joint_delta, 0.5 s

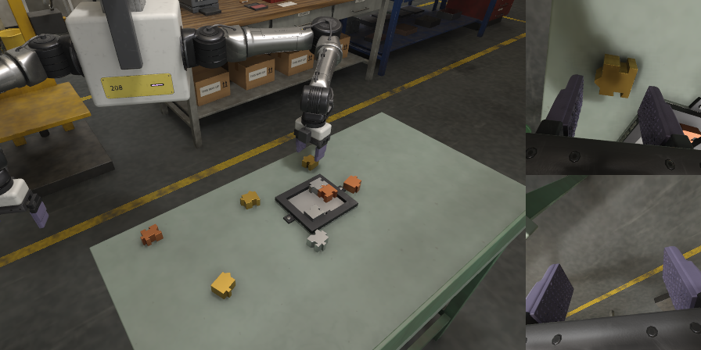R joints 85 47 -86 102 -93 91 -125, 529 -240 99, 0 0 -100, 0 -100 0, 94. L joints 79 98 -91 123 85 -80 154, 319 501 56, 0 0 -100, 79 62 0, 58. Torso joints 278. Base. Camera 1139 226 690, -75 12 -65, 16 99 0

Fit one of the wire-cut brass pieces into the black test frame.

L495497483494490518498500 B500500500
